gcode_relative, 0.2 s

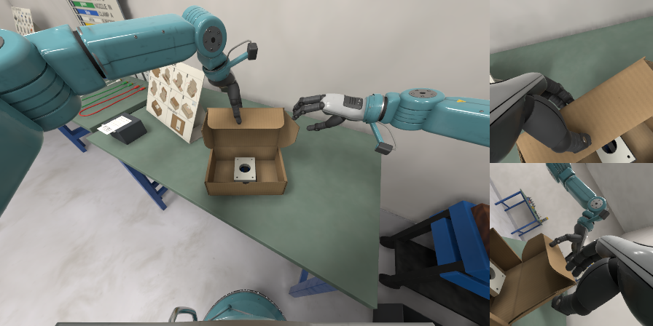R 560 -166 1034, 44 52 -73, 7 79 61, 46, tips 15 16 125, 22 77 125, 5 78 125. L 604 19 1022, -31 -24 -92, -95 -1 32, 48, tips 15 -16 124, 21 -78 125, 4 -79 126. Base. Head 0 49. Camera 170 0 1301, 66 0 -75, 0 -100 0

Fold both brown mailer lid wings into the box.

T1 G91 G1 X9.2 Y8.1 Z-3.6 A-1.0 B-0.1 C4.8 S46.0
T2 G91 G1 X0.0 Y0.0 Z0.0 A0.0 B0.0 C0.0 S44.3
T2 M100 (middle) 0.0 -0.3 -1.0
